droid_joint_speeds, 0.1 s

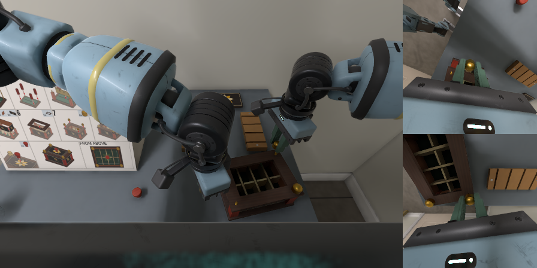R joints 106 45 -105 112 -89 79 -38, 411 -205 121, 0 0 -100, 97 25 0, 21. L joints 113 9 -108 118 -84 71 37, 283 -7 129, 1 1 -100, 93 36 1, 22. Torso joints 515. Base. Head 0 50. Camera 92 -1 541, 64 0 -76, 0 -100 0

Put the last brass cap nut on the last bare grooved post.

[-0.05, 0.02, -0.03, 0.02, -0.06, -0.04, -0.07, 1.00, -0.12, -0.66, 0.10, -0.46, -0.01, 0.02, 0.32, 1.00, 0.000, 0.000, 0.000, 0.00, 0.00, 0.00]
